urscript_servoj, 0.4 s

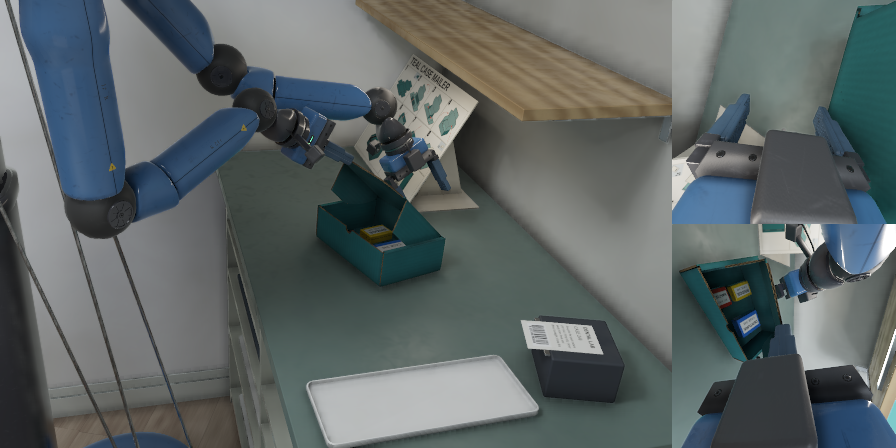R joints -37 -3 113 -19 -54 -69, 519 39 225, 81 27 -53, 50 17 85, 0. L joints -7 34 50 10 -54 -73, 723 104 95, 47 -20 -86, -87 -29 -41, 93. Torso joints 832. Base. Camera 160 -1195 735, 24 86 -45, 97 -25 5
servoj([-0.6395, -0.0605, 1.9701, -0.3320, -0.9472, -1.2027]) # right
rq_move(255) # right
servoj([-0.1204, 0.5898, 0.8746, 0.1802, -0.9504, -1.2735]) # left
rq_move(3) # left
set_torso([0.832])
set_base([0.000, 0.000, 0.0000])

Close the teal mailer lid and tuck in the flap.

servoj([-0.6494, -0.1046, 1.9014, -0.3693, -0.8528, -1.1432]) # right
servoj([-0.1195, 0.5940, 0.8609, 0.1843, -0.9499, -1.2732]) # left
rq_move(1) # left
set_base([0.000, 0.000, 0.0003])
